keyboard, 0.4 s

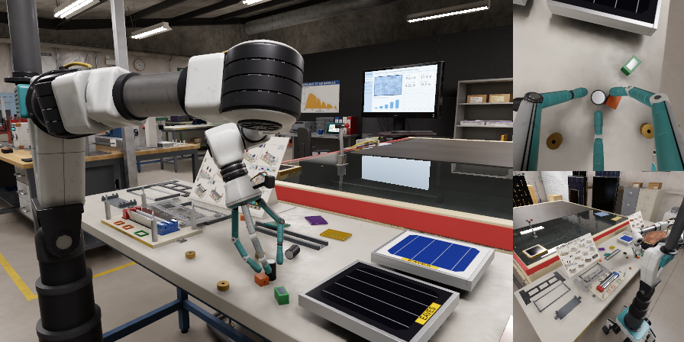R 19 343 726, 33 91 -24, -86 18 -49, 43, tips 0 -28 199, 24 14 200, -24 14 199. Base. Camera 374, 0 18 98, 100 2 0

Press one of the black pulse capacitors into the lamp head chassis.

> d4 r1 s3 i9 j13
